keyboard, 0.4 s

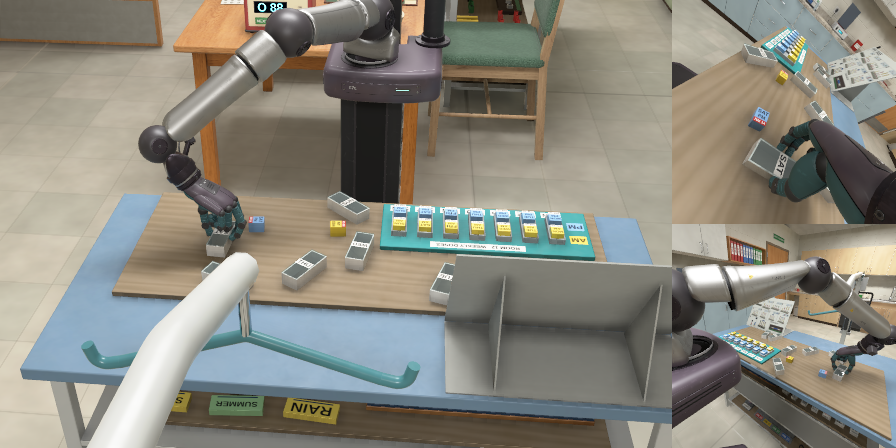R -246 993 1478, 0 100 0, 98 0 -18, 36, tips 15 20 125, 24 71 125, 6 72 126, -10 40 66, -21 39 60. Base. Camera 1037, 0 55 83, 100 0 0

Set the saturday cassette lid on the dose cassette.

> r10 x18 thumb 4 33 -13 index -2 -16 -5 middle -1 -16 -7 ring 0 0 -3 little 0 0 -3
